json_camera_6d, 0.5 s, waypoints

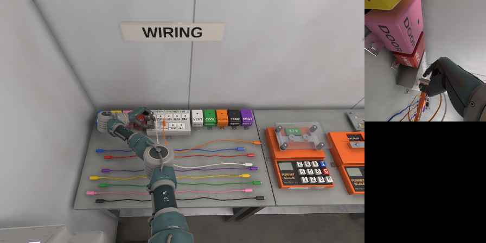R -139 8 1002, 79 46 40, 24 -84 50, 10, tips 15 29 124, 15 65 126, 7 43 74, -10 40 66, -22 39 60. Base. Camera 910, 1 -54 -84
{"arm": {"position": [-0.139, 0.008, 1.002], "rotation": [-0.562, 0.300, 0.771, 0.236, -0.835, 0.497], "gripper": 0.010, "thumb": [0.015, 0.029, 0.124], "index": [0.015, 0.065, 0.126], "middle": [0.007, 0.043, 0.074], "ring": [-0.010, 0.040, 0.066], "little": [-0.022, 0.039, 0.060]}, "base": [0.000, 0.000, 0.000]}

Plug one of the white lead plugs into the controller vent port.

{"arm": {"position": [-0.130, 0.003, 0.997], "rotation": [-0.671, 0.245, 0.700, 0.239, -0.822, 0.516], "gripper": 0.011, "thumb": [0.015, 0.030, 0.124], "index": [0.015, 0.064, 0.126], "middle": [0.006, 0.043, 0.074], "ring": [-0.010, 0.041, 0.065], "little": [-0.021, 0.039, 0.060]}, "base": [0.000, 0.000, -0.001]}
